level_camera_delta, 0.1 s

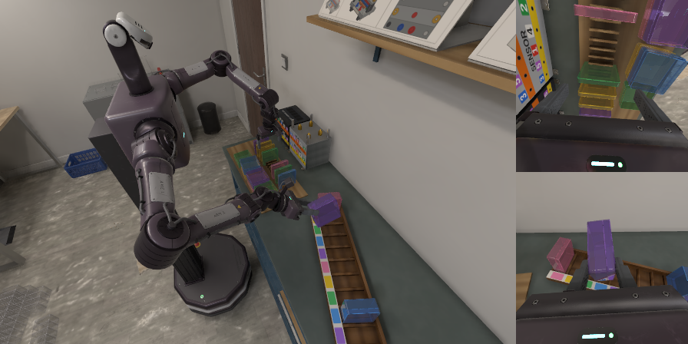R 130 703 540, 86 50 14, 26 -17 -95, 41. L -13 769 1047, -6 98 19, -91 2 -40, 110. Base. Camera 943, -7 68 73, 100 10 0

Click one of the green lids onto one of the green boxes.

R523505458509519519497 L502517509515502508500
